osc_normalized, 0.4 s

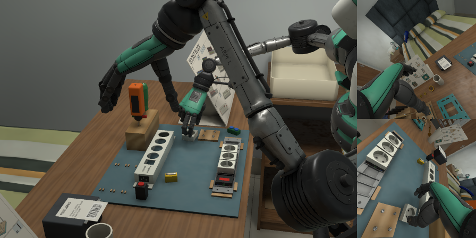R 528 -348 70, 16 -16 -97, 29 95 -11, 60, tips 15 10 125, 24 84 126, 6 84 126, -10 40 66, -21 39 59. L 496 299 462, 1 0 -100, -100 0 -1, 96, tips 15 12 123, 21 -106 124, 4 -106 125, -13 -107 122, -28 -104 102. Base. Camera 287 948 775, 20 -87 -45, -98 -20 -3

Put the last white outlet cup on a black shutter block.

[0.070, -0.099, -0.079, -0.011, -0.021, 0.174, -0.24, 0.000, 0.000, 0.000, 0.000, 0.000, 0.000, 0.000, 0.000, 0.000, 0.000, 0.000, 0.000, 0.000, 0.000, 0.000, 0.000, 0.000, 0.000, 0.000, 0.000, 0.000, -1.00, 0.000, 0.000, 0.000, 0.000, 0.000, 0.000, 0.000, 0.000, 0.000, 0.000, 0.000, 0.000, 0.000, 0.000, 0.000, 0.000, 0.000, 0.000]
